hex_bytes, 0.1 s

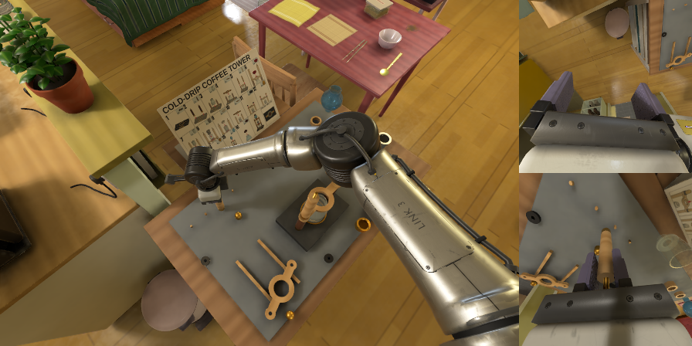R -133 696 279, 0 100 0, -14 0 99, 23. L -525 270 -22, 0 100 0, 97 0 25, 94. Base. Head -15 63. Camera 840, 0 89 45, 100 0 0

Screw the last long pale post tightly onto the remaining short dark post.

7C980F7827FE80172CD6D800800800800800800000800800800800800
